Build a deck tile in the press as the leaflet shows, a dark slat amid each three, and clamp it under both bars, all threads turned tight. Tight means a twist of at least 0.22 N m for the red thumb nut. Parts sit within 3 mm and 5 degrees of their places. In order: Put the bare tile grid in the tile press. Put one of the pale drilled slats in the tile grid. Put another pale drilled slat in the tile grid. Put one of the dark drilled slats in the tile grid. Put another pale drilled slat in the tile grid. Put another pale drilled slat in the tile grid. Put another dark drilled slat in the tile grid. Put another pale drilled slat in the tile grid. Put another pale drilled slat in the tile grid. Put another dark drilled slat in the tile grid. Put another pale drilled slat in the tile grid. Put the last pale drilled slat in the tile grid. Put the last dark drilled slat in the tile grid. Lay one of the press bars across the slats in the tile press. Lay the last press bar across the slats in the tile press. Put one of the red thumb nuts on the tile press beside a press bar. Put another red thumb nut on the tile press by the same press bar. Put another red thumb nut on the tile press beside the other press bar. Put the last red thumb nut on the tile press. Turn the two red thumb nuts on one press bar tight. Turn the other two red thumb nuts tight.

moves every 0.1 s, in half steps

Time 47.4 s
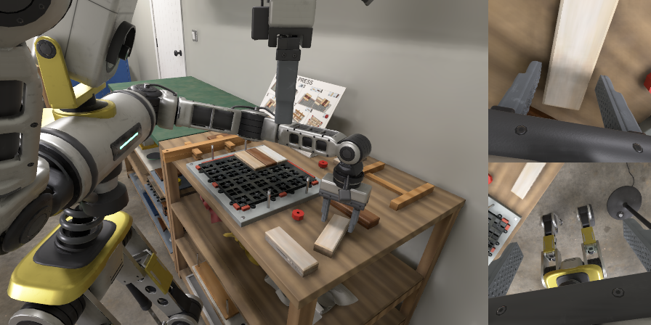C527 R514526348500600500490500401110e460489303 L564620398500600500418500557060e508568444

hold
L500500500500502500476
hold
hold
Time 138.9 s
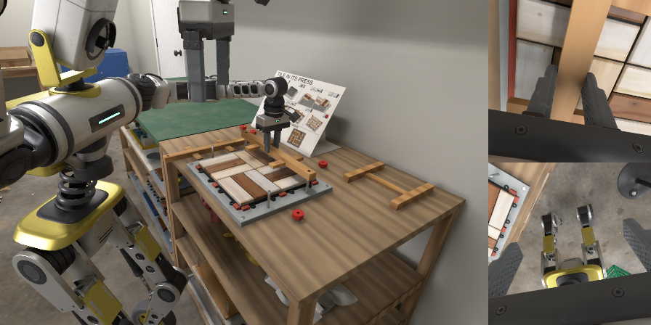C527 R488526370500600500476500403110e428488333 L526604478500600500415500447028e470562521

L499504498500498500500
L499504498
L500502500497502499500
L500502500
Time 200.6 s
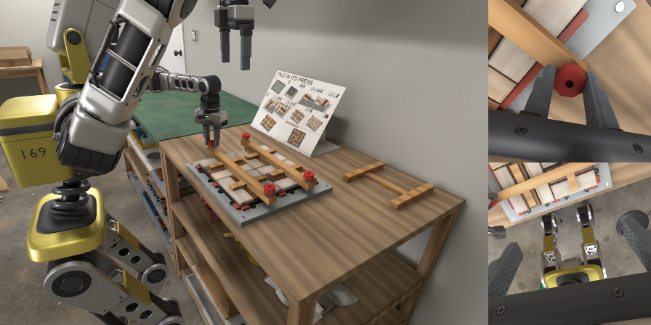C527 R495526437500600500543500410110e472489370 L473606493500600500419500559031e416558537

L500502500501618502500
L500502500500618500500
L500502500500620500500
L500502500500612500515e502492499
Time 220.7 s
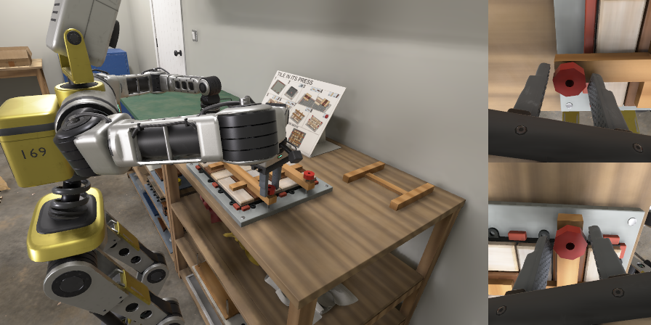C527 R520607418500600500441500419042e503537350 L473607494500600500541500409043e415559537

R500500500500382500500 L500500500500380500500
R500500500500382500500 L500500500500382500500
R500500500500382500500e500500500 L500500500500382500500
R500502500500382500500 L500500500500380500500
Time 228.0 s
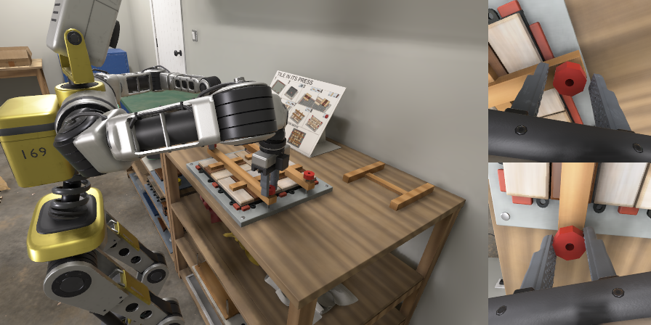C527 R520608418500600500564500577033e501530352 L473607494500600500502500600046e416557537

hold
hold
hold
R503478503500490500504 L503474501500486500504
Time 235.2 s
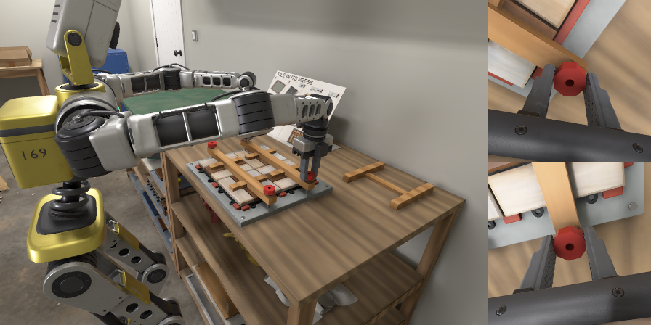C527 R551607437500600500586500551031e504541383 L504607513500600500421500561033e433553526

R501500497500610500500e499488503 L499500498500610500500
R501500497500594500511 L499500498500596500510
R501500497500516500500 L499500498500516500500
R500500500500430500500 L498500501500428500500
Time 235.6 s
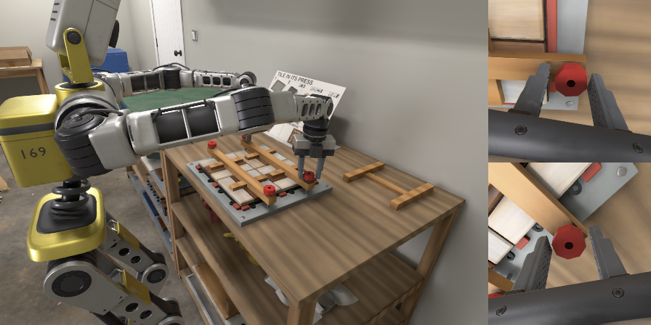C527 R551607437500600500600500508042e504539384 L504607513501600500456500590043e433553526

R500502500500388500500 L499500503500388500500
R500502500500380500500 L501500502500382500500
R500500500500380500500 L500500500500380500500
R500500500500382500500 L500500500500380500500e498496501
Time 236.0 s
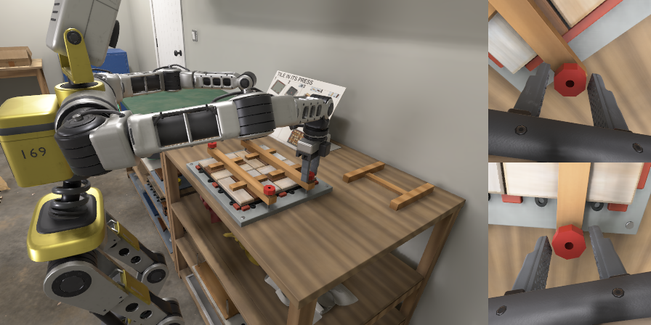C527 R551607437500600500556500583042e505541383 L504607513500600500402500522043e433554526

R500500500499382498500 L500500500500380500500
R498500501499380498500 L500498500500380500500
R498500501500380500500 L500500500499382498500
R500500500500380500500 L500500500499382498500e498502501
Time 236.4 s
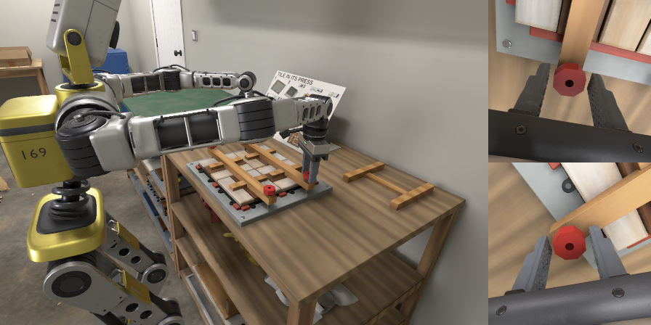C527 R551607437500600500471500596042e505543382 L504607513501600501422501438043e433554526

R502500499500382500500 L500500500498380501500
R500500500500382500500 L500502500498380501500e500496500
R500504500500380500500 L500502500500380500500
R502498499500380500500 L501498502500382500500
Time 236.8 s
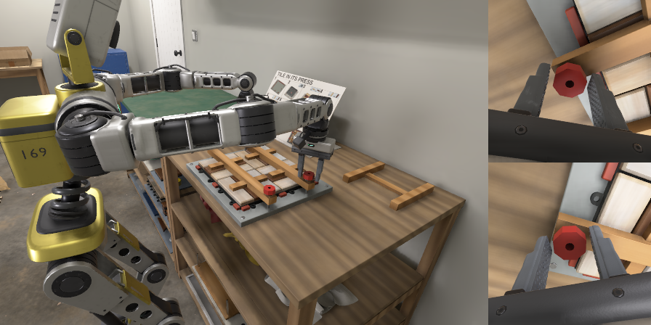C527 R551607437500600500407500537042e505544382 L504607513500600500500500400043e433554526

R500496500500382500500 L500498500499382498500
R498500501500382500500e499498498 L500502500500380500500
R500502500500380500500 L500500500500380500500
R502500499500380500500 L499500498500382500500e498496501
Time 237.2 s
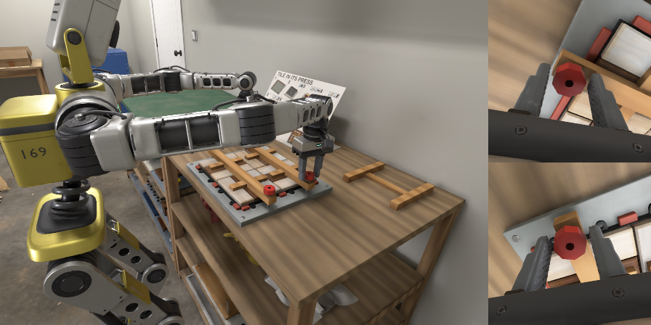C527 R551607437500600500413500450042e505545382 L504607513500600501578500438043e433555526

R500500500500380500500 L500500500500382500500
R500500500500380500500 L501498502499380498500
R500500500500382500500 L500500500499380498500
R500500500500382500500 L499502498498380501500
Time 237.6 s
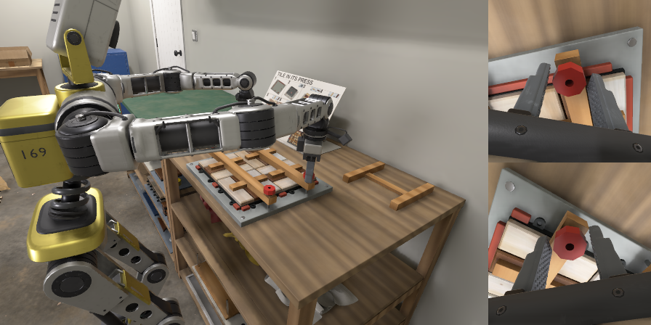C527 R551607437500600500484500401042e505546382 L504607513500600500598500522043e433556526

R500500500500380500500 L500500500498380501500e498498501
R500502500500388500500e500500500 L500500500500390500500
R500500500500430500500 L500498500502432499500
L500500500500476500500
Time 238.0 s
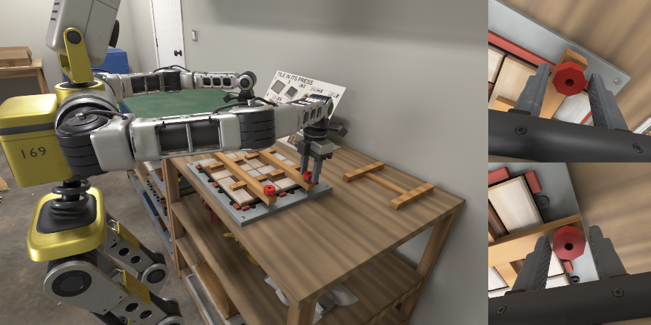C527 R551607437500600500547500412042e505546381 L504606513500600501565499576043e433555526

L500502500500496500500
hold
hold
R498498501500550500480 L500500500500550500480
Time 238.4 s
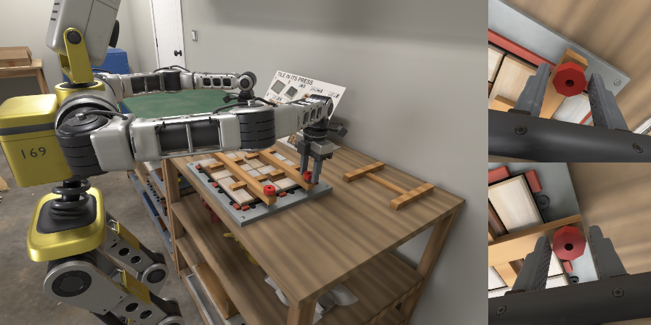C527 R551607437500600500547500412042e505546382 L504607513500600501565500576043e433555526

R499498503500600500500 L500500500498600501500
R500500500500618500500 L500500500498618501500
R500500500500618500500 L500500500500618500500
R500500500500618500500 L500500500500620500500
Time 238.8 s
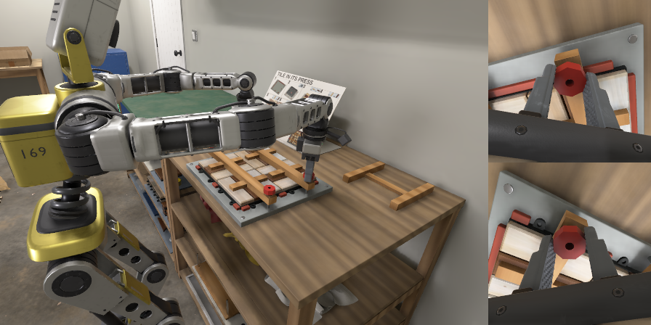C527 R551607437500600500469500405033e505546382 L504607513500600500600500506031e433556526

R500500500500620500500 L500500500500620500500e502496499
R500500500500620500500 L500500500500620500500
R500500500500620500500 L500500500500620500500
R500500500500618500500 L500500500500620500500
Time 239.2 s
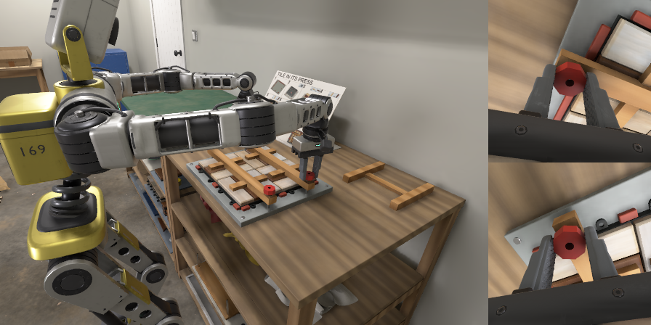C527 R551607437500600500403500476033e505545382 L504607513500600500558500419031e433555526

R500500500500618500500 L500500500500620500500e499490503
R500500500500620500500e496490501 L502500499500618500500
R500500500500620500500 L502500499500618500500
R500500500500620500500 L502500499500620500500
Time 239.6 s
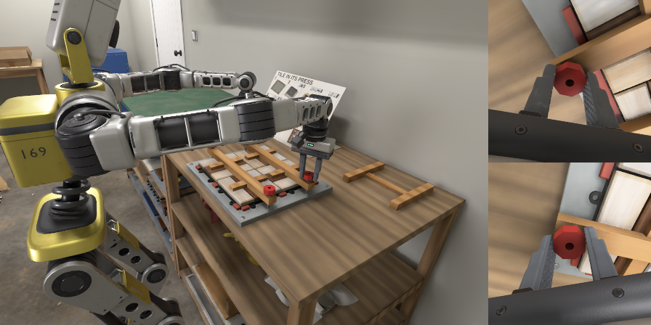C527 R551607437500600500420500560033e505543382 L504607513500600500473500404031e433554526

R500500500500620500500 L502500499502620499500
R500500500500620500500 L502500499501620497500
R500500500500618500500 L501500497499620498500
R500500500500618500500 L501500497499620498500e498498501
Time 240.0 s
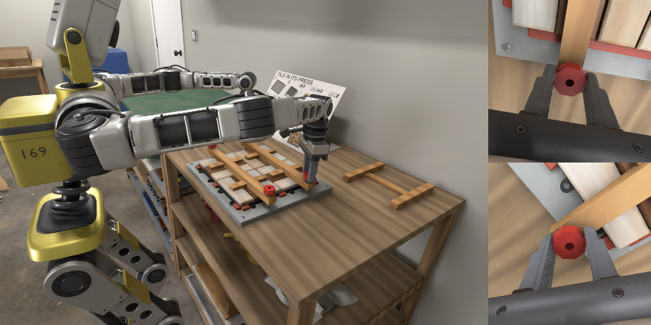C527 R551607437500600500497500600033e505542383 L504607513500600500408500461031e433554526

R500500500500620500500 L501500497499620498500
R500500500500620500500 L501500497499620498500
R500500500500620500500 L499500498499620498500
R500500500500618500500 L499500498499620498500e497494505
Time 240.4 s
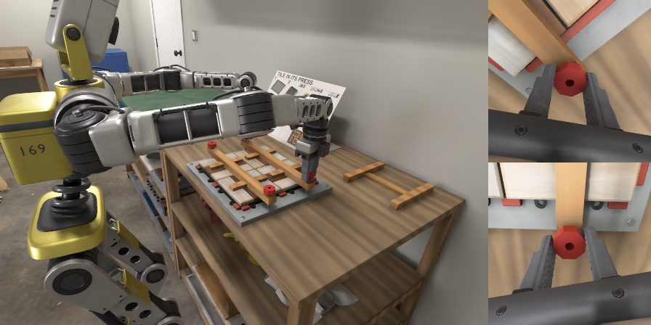C527 R551607437500600500576500564033e505540383 L504607513500600500412500548031e433554526

R500500500500618500500e495492504 L499500498499620498500
R500500500500620500500 L499500498499620498500
R500500500500604500510 L499500498499604498511
R500500500500520500500 L499500498499520498500
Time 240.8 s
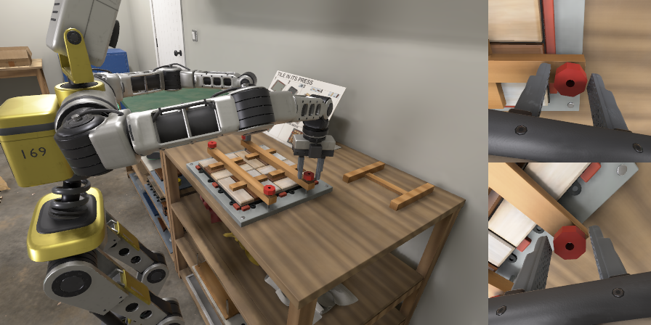C527 R551607437500600500600500495043e504539384 L504607513500600500469500595042e433553526

R500498500500430500500 L500500500499430498500
R500500500500390500500 L501500502500388500500
R502500499500382500500 L501500502500382500500e500500500
R500500500500380500500 L500500500500382500500
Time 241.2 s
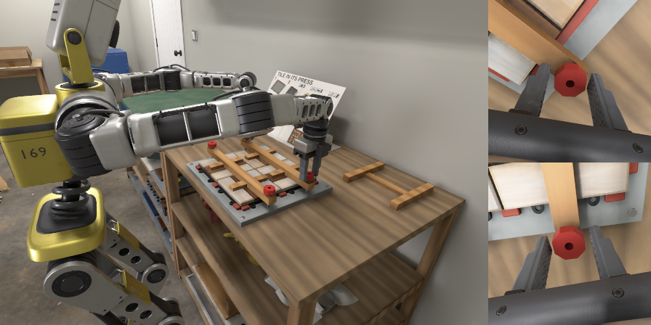C527 R551607437500600500573500568043e504541384 L504607513500600500410500544042e433554526

R500500500500380500500 L500500500500380500500
R500500500500380500500 L500500500498380501500e498498501
R500500500500382500500 L500500500498380501500
R500502500500382500500 L500500500500380500500
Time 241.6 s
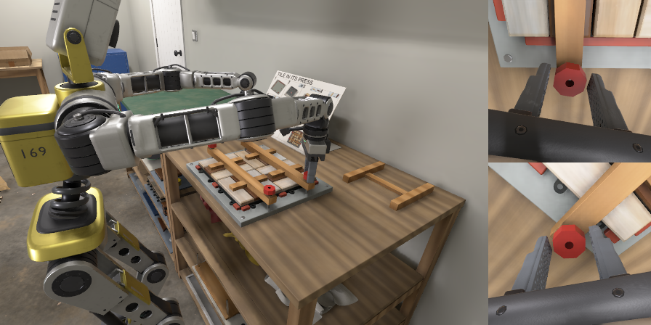C527 R551607437500600500493500600043e505542383 L504607513500600500410500457042e433554526

R500502500500380500500 L500500500500382500500
R500500500502380499500 L500500500500382500500e502500499
R498498501502380499500 L498500501500380500500
R500500500499382498500 L500500500500380500500
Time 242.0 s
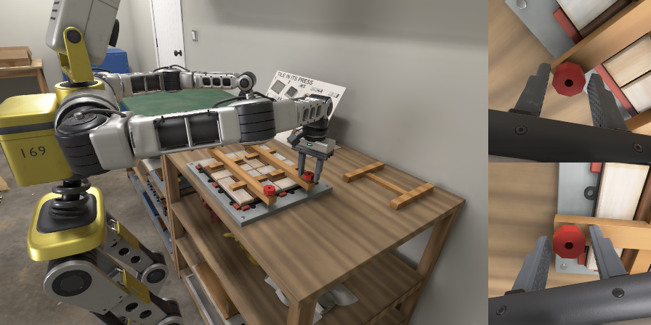C527 R551607437500600501417500556043e505543382 L504607513501600500477500403042e433555526

R500502500500382500500 L500502500498380501500e502500499
R500500500500380500500 L500500500498382501500
R502498499500380500500 L500498500500382500500
R500500500500382500500 L500500500500380500500e502502499
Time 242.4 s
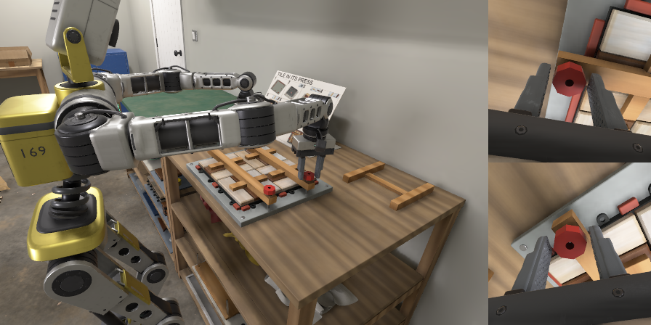C527 R551607437500600500402500481043e505545382 L504607513500600500552500415042e433555526

R500502500500382500500 L500500500500380500500
R500500500500380500500 L500500500500382500500
R500500500500380500500 L500500500498382501500e500500500
R500500500499380498500 L500500500498380501500
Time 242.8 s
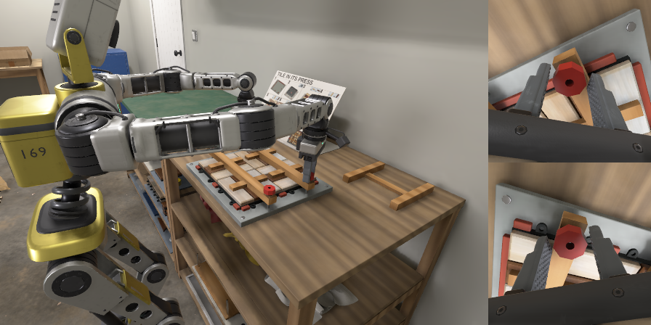C527 R551607437500600500463500407043e505546382 L504607513500600500600500499042e433556526

R500500500499382498500e499494498 L500500500500380500500
R500498500500382500500 L499500498500382500500
R500500500500396500480 L500500500500398500480
R500502500500480500500 L500500500500480500500e502498499
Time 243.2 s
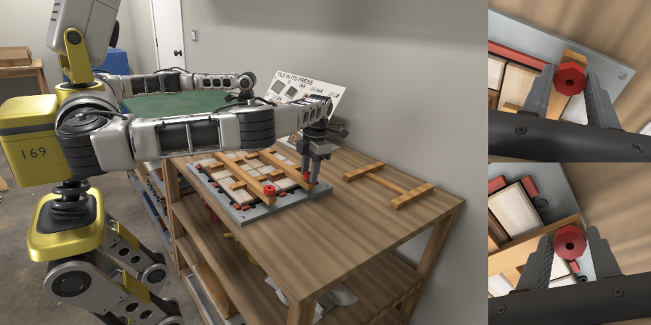C527 R551607437500600501535500406037e505546381 L504607513500600500575500566033e433556526

R500500500500570500500 L500500500500568500500
R500500500500610500500 L500500500500610500500
R500500500501618502500 L500500500500620500500e500496500
R500500500501620502500 L500500500500620500500
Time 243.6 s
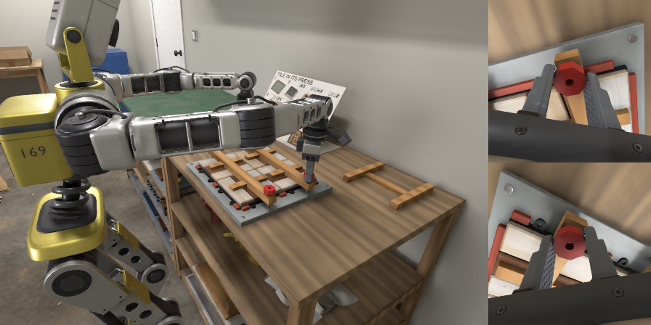C527 R551607437500600500459500409032e505545381 L504607513500600500600500494033e433556526

R500500500500620500500 L500500500502620499500
R500500500500620500500 L500500500502620499500e497492503
R500500500500620500500e499494503 L500500500500620500500
R501500502500620500500 L500500500500618500500
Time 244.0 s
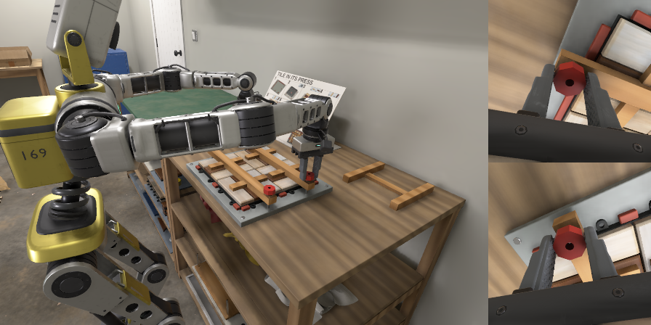C527 R551607437500600500403500475032e505545382 L504607513500600500558500418033e433554526

R501500502500620500500 L500500500499618498500
R501500502500618500500 L502500499500620500500
R501500502500618500500 L502500499500620500500
R501500502500620500500 L502500499499620498500
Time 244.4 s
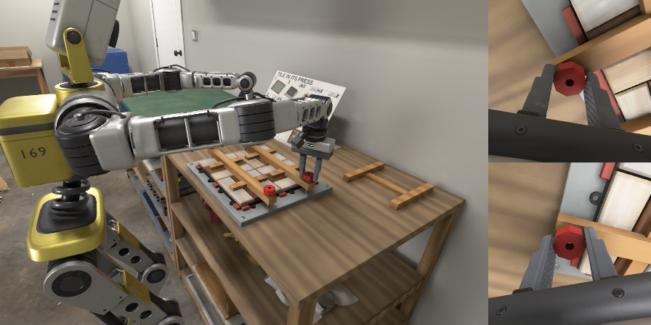C527 R551607437500600500420500560032e505544382 L504607513500600500473500404033e433554526

R501500502502620499500 L502500499499620498500
R501500502502620499500 L502500499499620498500e498498501
R501500502502620499500 L501500497499620498500
R501500502502620499500 L501500497499618498500
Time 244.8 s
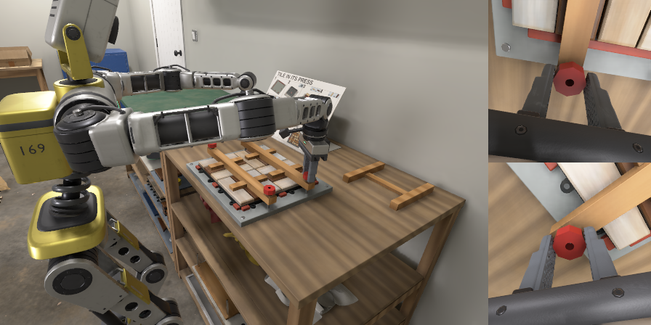C527 R551607437500600500486500599032e505542383 L504607513500600500412500452033e433554526

R501500502502620499500 L501500497499618498500e499496503
R501500502502618499500 L499500498499620498500
R501500502502618499500e497488503 L499500498499620498500
R500500500502620499500 L499500498499620498500
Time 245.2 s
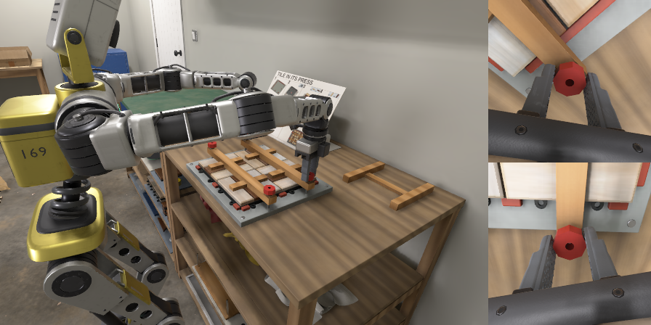C527 R551607437500600500576500565032e504541383 L504607513500600500412500548033e433554526

R500500500502620499500 L499500498499620498500
R500500500502620499500 L499500498499620498500e499494503
R500500500500610500500 L499500498499612498500
R500500500500570500500 L499500498499570498500
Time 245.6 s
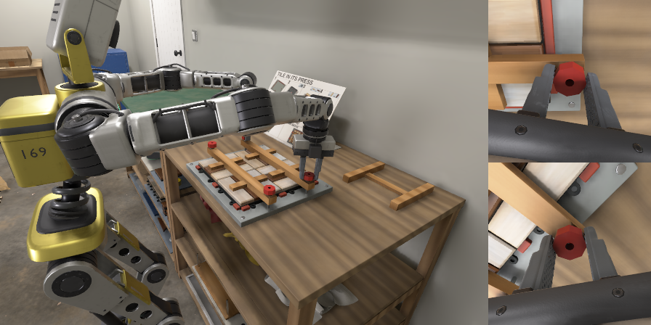C527 R551607437500600500599500488032e504539384 L504607513500600500476500597033e433553526

hold
L499500498500504500500
R500500500
hold
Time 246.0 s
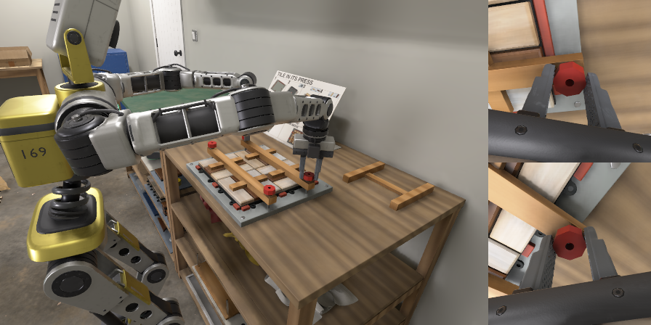C527 R551607437500600500599500483032e504539384 L504607513500600500481500598033e433553526

R500500500499492498510 L499500498500492500510
R500500500499450498500 L499502498500450500500
R502500499500406500500 L498502501500404500500
R502502499500386500500 L499502503498384501500e499496503
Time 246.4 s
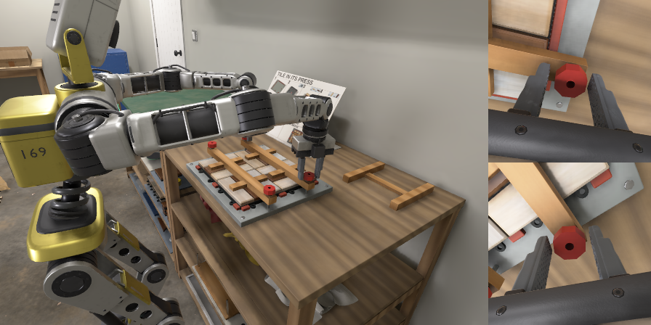C527 R551607437500600500595500530042e504540384 L504607513500600500438500578043e433554526

R500502500500384500500e501506497 L501500502498380501500
R499500498498382501500 L501498502500380500500
R500498500499382498500 L500498500500380500500
R500502500500382500500 L500504500500380500500
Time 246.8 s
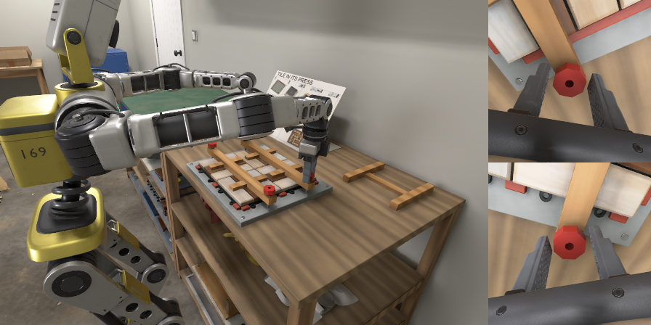C527 R551607437500600500537500593042e505541383 L504607513500600500400500500043e433553526

R500500500500382500500 L500500500500382500500
R500500500500382500500 L500500500500382500500
R500500500500382500500 L498500501499380503500
R500500500500382500500 L500500500498380501500
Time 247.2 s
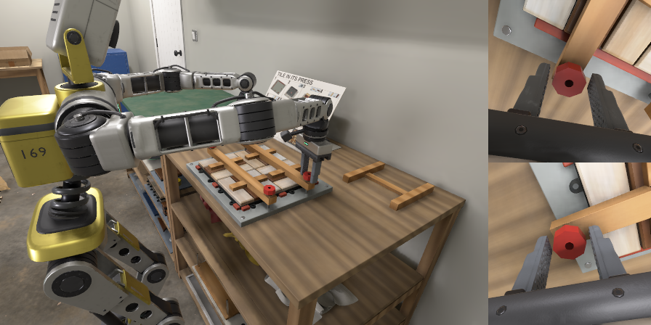C527 R551607437500600500452500588042e505543382 L504607513500600499438500422043e433555526

R500500500500380500500 L500500500500380500500e502500499
R500500500499380498500 L500500500500382500500
R500500500500382500500 L500500500500382500500
R500502500500382500500 L500502500498380501500e500502500
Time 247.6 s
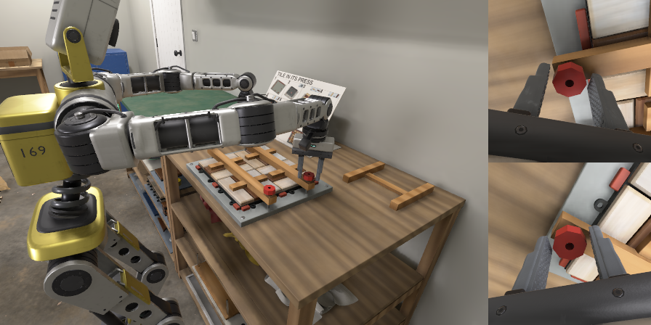C527 R551607437500600500401500517042e505544382 L504607513500600500522500402043e433555526

R501500502500382500500 L500500500498380501500
R500500500500382500500 L500498500500380500500
R500500500498382501500 L499500498500380500500e502500499
R500500500500382500500 L500502500500382500500
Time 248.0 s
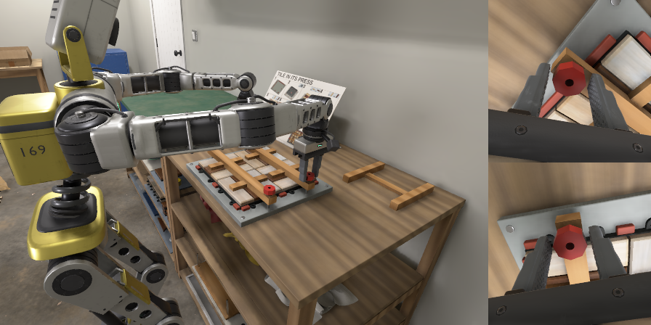C527 R551607437500600500425500434042e505545382 L504607513501600500590499456043e433555526

R500500500500382500500 L500500500500382500500
R500500500500382500500 L500500500498380501500e502502499
R500500500500382500500 L500498500498380501500
R500500500500382500500 L500500500500380500500
